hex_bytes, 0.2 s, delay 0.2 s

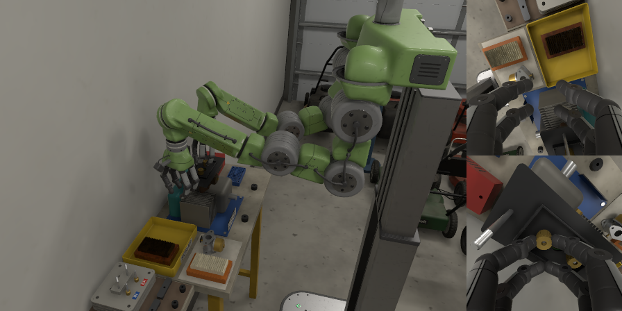R -113 695 1121, -14 99 -7, 41 0 -91, 14, tips 18 -15 146, 18 15 146, -18 7 143, -18 -6 143. L -160 661 899, 0 100 0, -82 0 58, 28, tips 18 22 147, 18 -22 146, -18 -22 146, -18 21 147. Base. Camera 1771, 0 51 86, 100 0 0

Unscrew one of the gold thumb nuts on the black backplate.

80D85580272C7F725DFFD80180D8048007F180480080080080080C80C800800800800800800C65800800800800800800800800800800800800800800800
